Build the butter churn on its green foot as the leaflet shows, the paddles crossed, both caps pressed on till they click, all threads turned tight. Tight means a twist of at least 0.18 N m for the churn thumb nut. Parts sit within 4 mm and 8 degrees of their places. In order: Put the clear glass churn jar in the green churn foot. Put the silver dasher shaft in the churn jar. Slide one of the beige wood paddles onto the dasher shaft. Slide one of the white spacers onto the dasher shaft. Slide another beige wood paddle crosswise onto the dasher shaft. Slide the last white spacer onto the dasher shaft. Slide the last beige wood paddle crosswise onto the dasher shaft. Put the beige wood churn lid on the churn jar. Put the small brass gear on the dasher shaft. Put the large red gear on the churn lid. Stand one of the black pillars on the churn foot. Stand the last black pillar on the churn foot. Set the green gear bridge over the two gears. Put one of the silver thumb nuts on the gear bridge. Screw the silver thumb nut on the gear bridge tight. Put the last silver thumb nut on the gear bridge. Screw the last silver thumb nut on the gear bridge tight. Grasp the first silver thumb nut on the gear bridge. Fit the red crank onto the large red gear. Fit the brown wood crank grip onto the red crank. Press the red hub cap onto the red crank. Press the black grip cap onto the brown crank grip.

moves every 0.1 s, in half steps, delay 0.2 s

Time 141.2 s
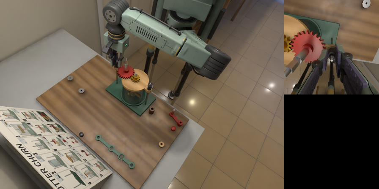C557 R488656389501600500412500547015e570613356

hold
hold
hold
R500500500500500500512
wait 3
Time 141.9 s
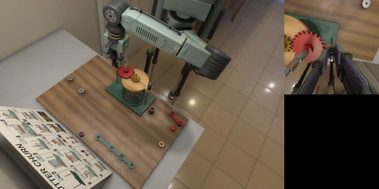C557 R488656389501600500412500547016e570613356

hold
hold
R500494500
R500476500
R501454498500500500513
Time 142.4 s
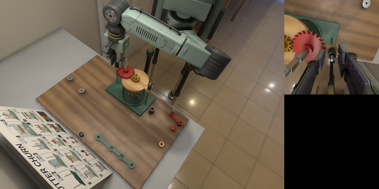C557 R488656389501600500412500547027e570613356

R502432494500498500500e499470513
R500422486500494500500e500462519
R501432472500488500500
R502456456500478500500
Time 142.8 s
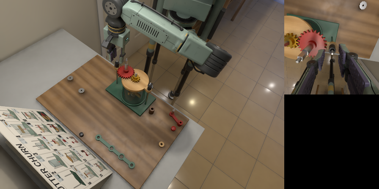C557 R489647388500600500412500547033e570610357

R502488437500470500500
R502516421498462499500e522502502
R504538411498458499500e526508500
R504550408500456500500e524516496
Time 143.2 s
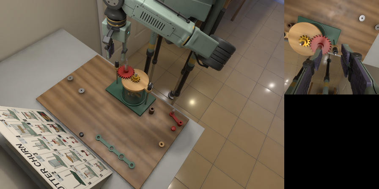C557 R489637379500600501406500533040e572606360

R503556405499454502500e520520494
R503558405497454501500e514520492
R502556407497456501500e510520492
R503556405499454502500e504520490
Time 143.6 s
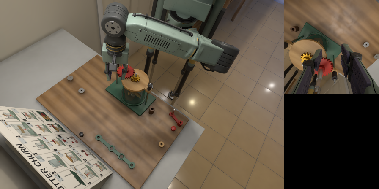C557 R490647359500600501400500501040e576609359

R502554407499456502500e499522490
R502554407497456501500e493524489
R502556407497454501500e489524488
R503556405497454501500e484524488
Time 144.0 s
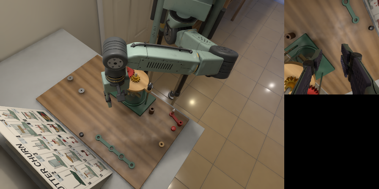C557 R490659339500600501405500468040e577614357

R503556405497454501500e478526486
R502554411497458501500e474526486
R501552420497462501500
R500544436497470501500
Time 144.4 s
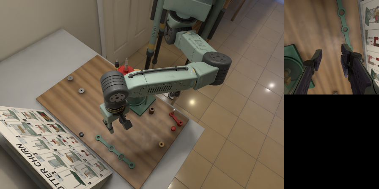C557 R491670319500600501422501438040e574619354

R499536457499478502500
R501524477497488501500
R499512490
hold
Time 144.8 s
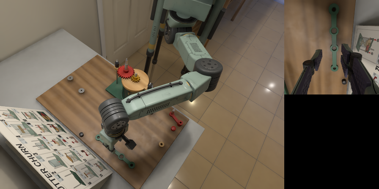C557 R492679306500600501437501423040e569625351

R498500499500500500500
R500500500
hold
hold
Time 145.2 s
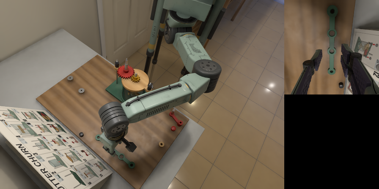C557 R491681304500600500439500420040e568626351

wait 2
R497498501
hold
R500500500
hold
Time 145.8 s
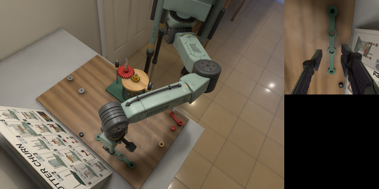C557 R491681304500600500440500420040e568626351

hold
R501514498
R505532496
R509548494e511518497
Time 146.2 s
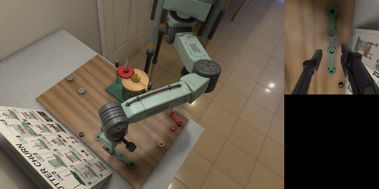C557 R491682304500600500440500420040e568626351

R510556492500502500500e509520496
R506546494e507520497
R504534498e504514498
R501520498e503508499
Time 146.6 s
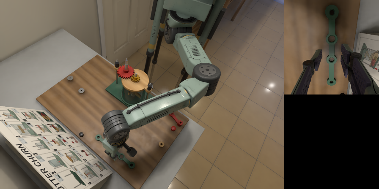C557 R493691303500600500439500421040e570630350

R500506500
hold
R500498500500500500469
hold
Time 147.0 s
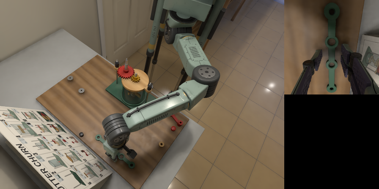C557 R493696302500600500439500421040e570632350

hold
hold
hold
hold
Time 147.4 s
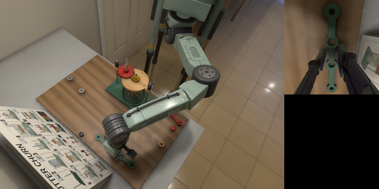C557 R493695302500600500439500421025e570632350

hold
hold
hold
hold
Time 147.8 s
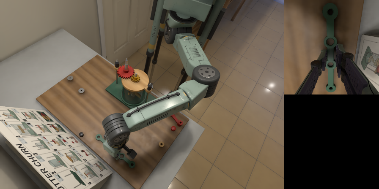C557 R493695302500600500439500421018e570632350

R501482506500492500500
R503462514500484500500
R504450524500472500500
R505452534500462500500
R505450541500452500500e518458513
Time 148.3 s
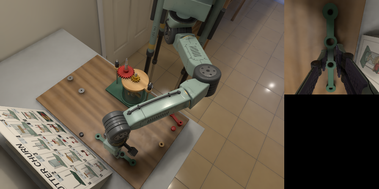C557 R493691304500600500444500417018e571630351

R507450542502448501500e518454516
R507450545502446501500
R507452545503446499500e519476512
R506450546503444499500e518486509
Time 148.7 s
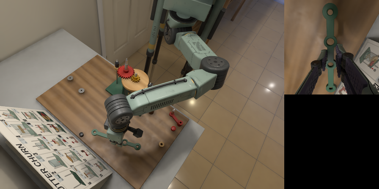C557 R494682311500600499469499405018e575621353

R507450545502446501500e517482511
R506450544500446500500e516490508
R506450546500446500500e514488509
R506452546503446499500e512474515
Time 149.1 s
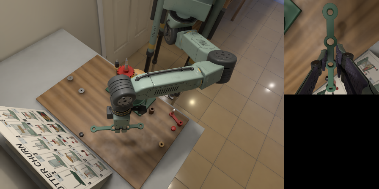C557 R496670321500600500515500401018e580616356

R507452545503446499500e511480512
R506448544502444501500e511486509
R507450545500444500500e511482512
R506450546500444500500e506484509
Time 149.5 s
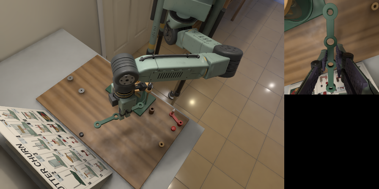C557 R498660331500600500553500415018e583612359

R506450546500446500500e505484510
R506452544503448499500e504480512
R506450544503446499500e504484509
R507450545502444501500e505476515
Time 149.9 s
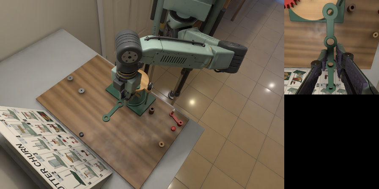C557 R499649341500600499583499444018e585609361

R507454545500446500500e505478515
R507460545500446500500e503484511
R505466545500446500500e501492506
R507478545503446499500e502496504
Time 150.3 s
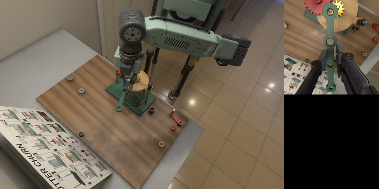C557 R501639351500600500598500482018e586604364

R507488545503446499500e508488510
R506492546500444500500e509492508
R506492544500446500500e507494507
R507494545500444500500e506502502
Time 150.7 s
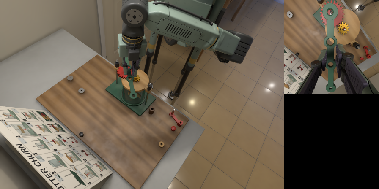C557 R502634361500600500597500523018e587602366

R507494545500446500500e507494507
R505498541502452501500e508490510
R505500534503458499500e502500501
R504504524501468498500e501504498
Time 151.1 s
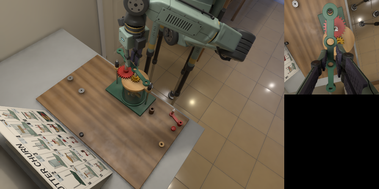C557 R504632371500600500580500560018e589601367

R502508515500480500500
R502504508500490500500
R501500503
hold
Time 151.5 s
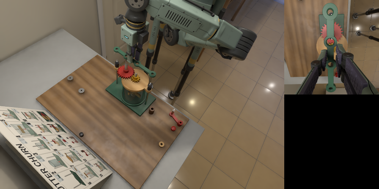C557 R504633376500600500563500577018e589601368

hold
hold
R502502501
R501508503
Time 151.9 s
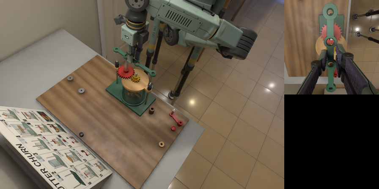C557 R504634376500600500562500578018e590600368

R499510502
R499510502
R502510501
R502510501
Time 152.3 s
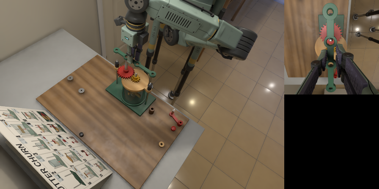C557 R504635377500600500563500578018e590601368

R500510500
R500510500
R500510500
R500510500
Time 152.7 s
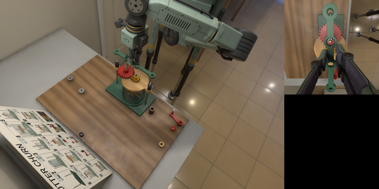C557 R504638377500600500562500578018e590602367

R500510500
R500510500
R500510500
R500510500
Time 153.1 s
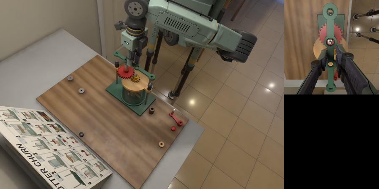C557 R504640377500600500563500578018e591603367

R500510500
R500510500
R500510500
R500510500
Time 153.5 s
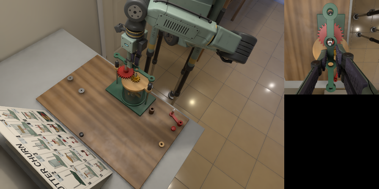C557 R504643377500600500563500578018e591604366

R500510500
R500510500
R500510500
R500510500
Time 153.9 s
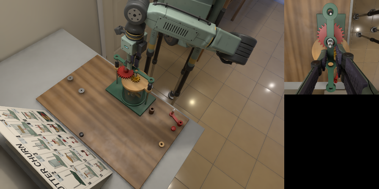C557 R504645377500600500563500578018e591605366

R500510500
R500510500
R500510500
R500510500
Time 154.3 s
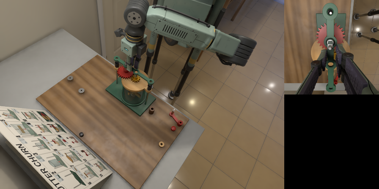C557 R504647377500600500563500578018e592606365

R500510500
R500510500
R502510501
R502510501
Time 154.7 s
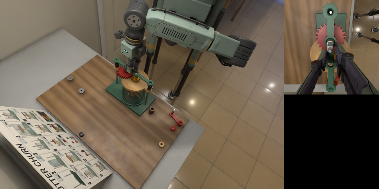C557 R504650377500600500563500578018e592607365

R500510500
R500510500
R500506500
R500500500
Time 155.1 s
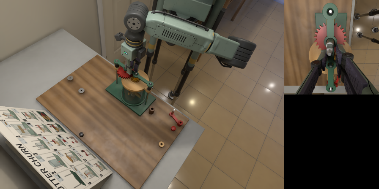C557 R504652377500600500562500578018e592608365

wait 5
R500500500500500500512
hold
hold
hold
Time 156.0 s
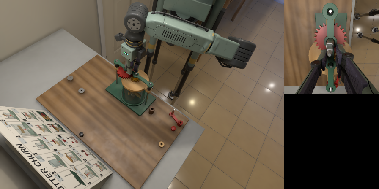C557 R504652377500600500562500578018e592608365

R500498500
R500486500
R500468500498500499514
R496446502
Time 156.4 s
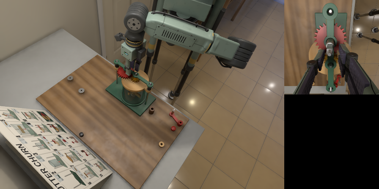C557 R504652377500600500562500578030e592608365

R490432505500502500500
R475438510
R460452515500504500500
R441476519500508500500
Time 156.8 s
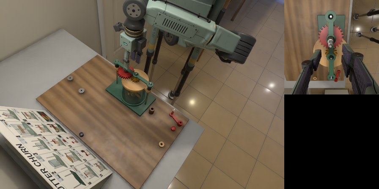C557 R503640378500600500563500578044e590604366

R426496520500508500500e418502477
R421524516500508500500e416520468
R424548511500508500500
R430564506499508502500
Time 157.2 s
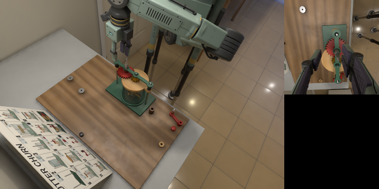C557 R490636382500600500567500574044e577600364

R433572501499508502500
R435578494499508502500
R435580490501508503500
R436580486501508503500
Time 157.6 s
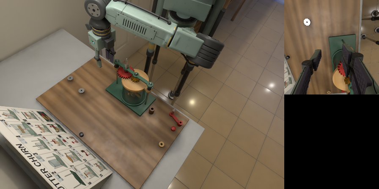C557 R474650383501600500571499570044e561604360

R438578482499508502500
R438578478499508502500e449536491
R439576476501508503500e452536493
R446570473499506502500
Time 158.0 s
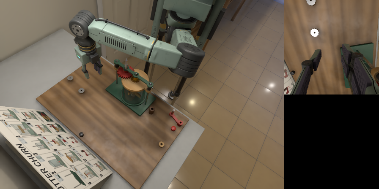C557 R461667380501600500575499566044e548613356

R457560475499504502500
R471546482499504502500
R481534488
R493520493
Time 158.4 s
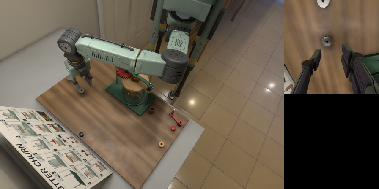C557 R450681374501600500578499563044e538620355

hold
R500500500
hold
hold
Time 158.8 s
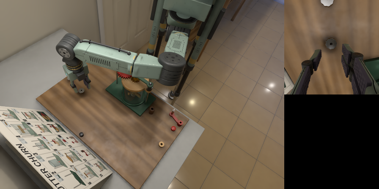C557 R448685373501600500579499562044e536623355

R496510502
R492522509
R491536511
R494542510501500503500e494512498
R497538505e497512498
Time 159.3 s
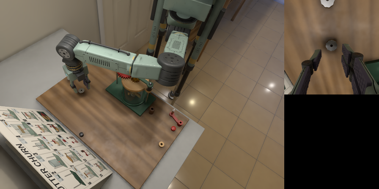C557 R447687374500600500579500562044e535625355

R499526502
R500514500500500500500
hold
hold
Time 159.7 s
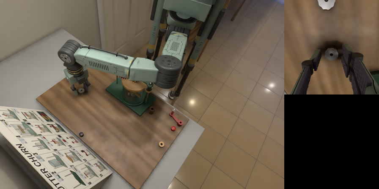C557 R446694376499600500579500562044e534627354

R500500500500500500475
hold
hold
hold
hold
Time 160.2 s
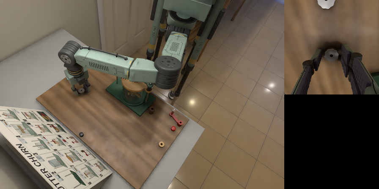C557 R446695376500600500579500562038e534628354

hold
hold
hold
hold
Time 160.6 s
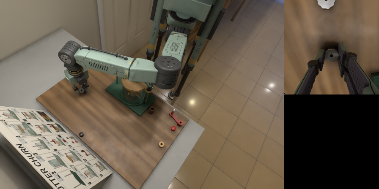C557 R446695376500600500579500562027e534628354

hold
R506482499
R514464497500498500500
R533448492500492500500
R551440490500488500500e550462499
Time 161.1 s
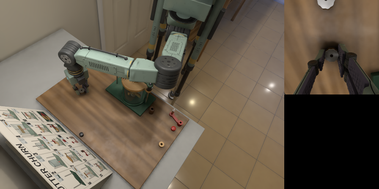C557 R447694376500600500579500562027e535627354

R564434488500488500500e564458500
R570430487501486498500e570460502
R573430485501484498500e572462505
R573432485501484498500e575464509
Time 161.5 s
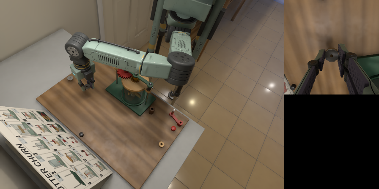C557 R456681374499600500574501567027e545620354

R575430486501484498500
R573430485501484498500
R574434483501484498500
R576438484501484498500
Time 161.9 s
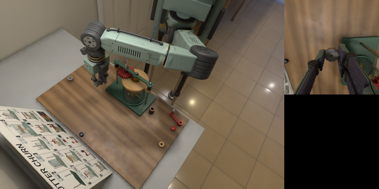C557 R472666370499600500565501576027e562612356

R583446484501484498500
R589456483501482498500e583484529
R595466480501480498500
R598470479501478498500
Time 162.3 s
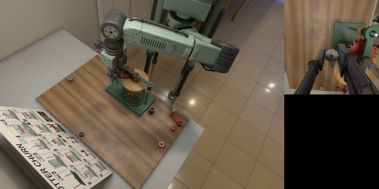C557 R489653367499600500556501583027e579608360

R597476481501480498500
R598480479501480498500
R589486483501482498500
R576492484501484498500
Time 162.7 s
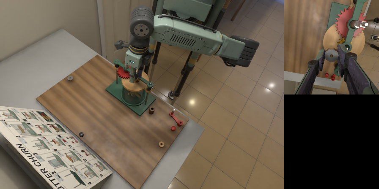C557 R507647364499600500544501590027e598608367

R557500489499486497500
R539506491
R518504495500496500500
hold
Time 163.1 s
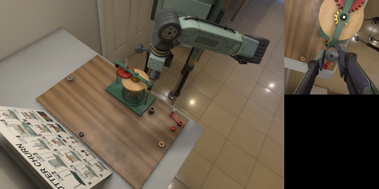C557 R525644360499600500533500595027e611611374

R500500500
hold
hold
R497502501
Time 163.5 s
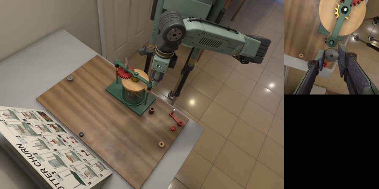C557 R529645359499600500530500595027e613612375

R492504502
R491504504
R491502504e493490500
R492502502
R492504502
